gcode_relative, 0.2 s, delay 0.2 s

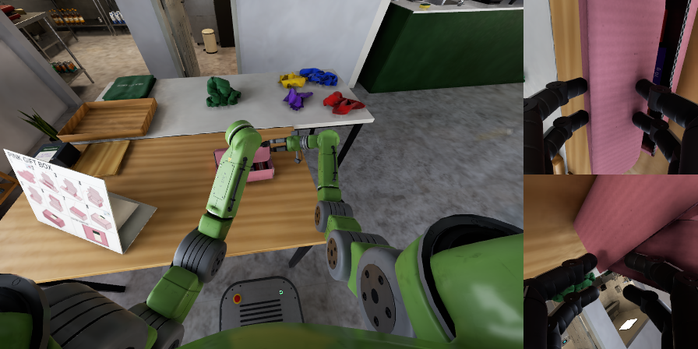R 702 -137 892, 47 76 -45, -59 65 49, 25, tips 18 -20 147, 18 21 146, -18 20 147, -18 -20 146. L 601 3 961, 58 3 -81, -81 -5 -58, 44, tips 19 31 147, 18 -30 146, -18 -30 147, -18 31 146. Base. Camera 105 -10 1478, 59 -7 -80, -12 -99 0

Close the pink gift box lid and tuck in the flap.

T1 G91 G1 X0.0 Y0.0 Z0.0 A0.0 B0.0 C0.0 S24.0
T1 M100 (index) 0.0 -1.3 -0.3
T2 G91 G1 X-5.1 Y0.4 Z-9.6 A0.6 B-4.8 C0.0 S43.9
